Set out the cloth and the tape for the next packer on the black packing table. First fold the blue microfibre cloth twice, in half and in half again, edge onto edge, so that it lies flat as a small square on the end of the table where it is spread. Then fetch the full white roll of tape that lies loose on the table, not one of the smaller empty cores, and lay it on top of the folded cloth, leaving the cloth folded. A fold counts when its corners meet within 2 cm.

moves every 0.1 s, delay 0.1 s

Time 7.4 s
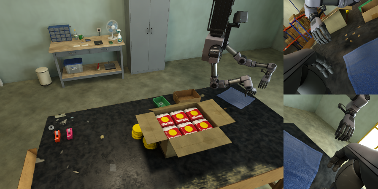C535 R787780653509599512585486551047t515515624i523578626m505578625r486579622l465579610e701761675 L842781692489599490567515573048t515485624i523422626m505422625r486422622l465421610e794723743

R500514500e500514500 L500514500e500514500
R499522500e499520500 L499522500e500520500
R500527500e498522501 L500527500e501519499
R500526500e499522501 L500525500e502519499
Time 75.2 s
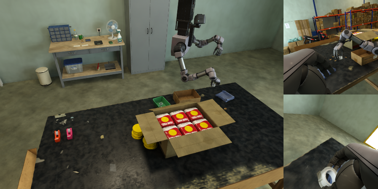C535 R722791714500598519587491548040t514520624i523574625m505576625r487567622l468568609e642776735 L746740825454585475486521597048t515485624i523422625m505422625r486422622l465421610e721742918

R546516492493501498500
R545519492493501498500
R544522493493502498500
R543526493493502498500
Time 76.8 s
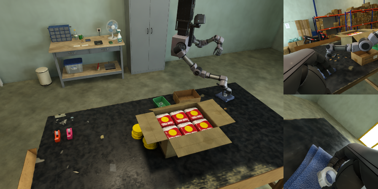C535 R757820708505600503588494546039t513520624i523574626m505576626r488566622l468565609e671758738 L746740825454585475486521597048t515485624i523422625m505422625r486422622l465421610e721742918

Rt505533490i498479495m500486497r500502500l499503500
Rt503516497i499490498m500492498r500505500l499506500
Rt503499500i500501499m500500499r499509499l498511500
Rt503493500i501506499m500504499r499511500l497513500
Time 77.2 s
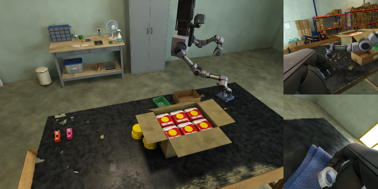C535 R757820708505600503588494546042t513519624i523575626m505576626r487570622l467571609e671758738 L746740825454585475486521597048t515485624i523422625m505422625r486422622l465421610e721742918

Rt502493500i501507500m500505500r499510500
Rt501494500i501506500m500505500
Rt500498500i500502500m500502500
Rr500502500l500501500
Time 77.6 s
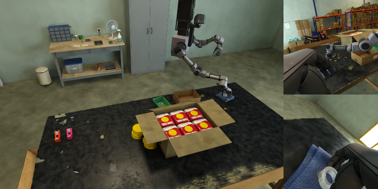C535 R757821708505600503588494546054t515512624i524582625m505582625r486580622l465581609e671758738 L746740825454585475486521597048t515485624i523422625m505422625r486422622l465421610e721742918

Rt500497500i500502500m500503500r500505500l499503500
hold
Rl499503500
hold
hold
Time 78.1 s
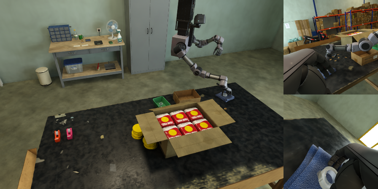C535 R757820708505600503588494546060t515509624i524584625m505585625r486585622l464585609e671758738 L746740825454585475486521597048t515485624i523422625m505422625r486422622l465421610e721742918

Rt500499500i500501500m500501500l500501500
Rt500497500i500504500m500503500r500503500l500502500
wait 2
Rl500501500
hold
R500499500
R500494500500500499500
R499487500
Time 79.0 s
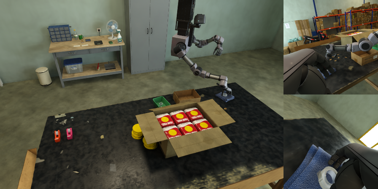C535 R757820708505600503588494546065t515507624i524587625m505587625r486588622l463588609e670759739 L746740825454585475486521597048t515485624i523422625m505422625r486422622l465421610e721742918

R497478500499500498500
R496471501499500497500
R491464503499500496500
R486459504499500495500
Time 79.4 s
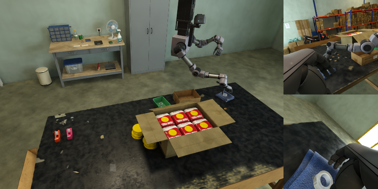C535 R756810708509600501588491546065t515507624i524587625m505587625r486588622l463588609e666764741 L746740825454585475486521597048t515485624i523422625m505422625r486422622l465421610e721742918

R479458505499500495500
R476462505500500496500
R475468506500500496500
R477476505500500497500
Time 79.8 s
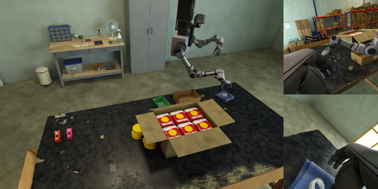C535 R748793710516599500587486546065t515507624i524587625m505587625r486588622l463588609e657771743 L746740825454585475486521597048t515485624i523422625m505422625r486422622l465421610e721742918

R481484504500499498500
R486489503500499498500
R492494502
hold
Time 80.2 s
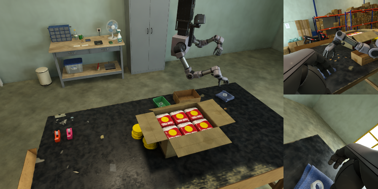C535 R740786712520598499587483547065t515507624i524587625m505587625r486588622l463588609e652774743 L746740825454585475486521597048t515485624i523422625m505422625r486422622l465421610e721742918

hold
hold
hold
hold
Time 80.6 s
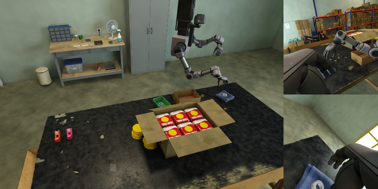C535 R740786712520598499587483547065t515507624i524587625m505587625r486588622l463588609e652774743 L746740825454585475486521597048t515485624i523422625m505422625r486422622l465421610e721742918

hold
hold
hold
hold
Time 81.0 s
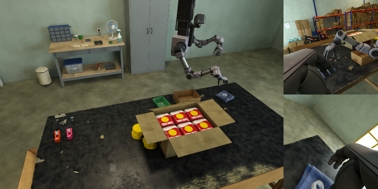C535 R740786712520598499587483547065t515507624i524587625m505587625r486588622l463588609e652774743 L746740825454585475486521597048t515485624i523422625m505422625r486422622l465421610e721742918

hold
hold
hold
hold
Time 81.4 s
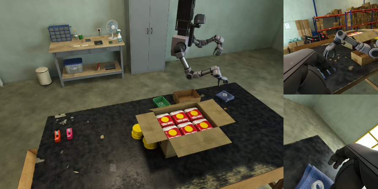C535 R740786712520598499587483547065t515507624i524587625m505587625r486588622l463588609e652774743 L746740825454585475486521597048t515485624i523422625m505422625r486422622l465421610e721742918

done
